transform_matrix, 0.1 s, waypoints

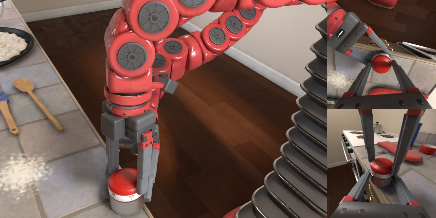R 721 117 22, 54 77 -34, 82 -58 0, 61. L 720 119 61, 8 3 -100, -32 95 0, 61. Camera 879 532 488, -41 -73 -55, -87 48 0
right matrix: 0.201 0.816 0.542 0.721 0.278 -0.579 0.767 0.117 0.939 -0.003 -0.343 0.022; gripper: 0.061
left matrix: -0.944 -0.319 0.081 0.720 -0.317 0.948 0.031 0.119 -0.087 0.003 -0.996 0.061; gripper: 0.061

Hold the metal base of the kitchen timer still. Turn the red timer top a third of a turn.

right matrix: 0.199 0.819 0.539 0.720 0.288 -0.574 0.766 0.118 0.937 0.003 -0.350 0.022; gripper: 0.051
left matrix: -0.996 -0.009 0.086 0.720 -0.009 1.000 0.004 0.118 -0.086 0.003 -0.996 0.062; gripper: 0.051
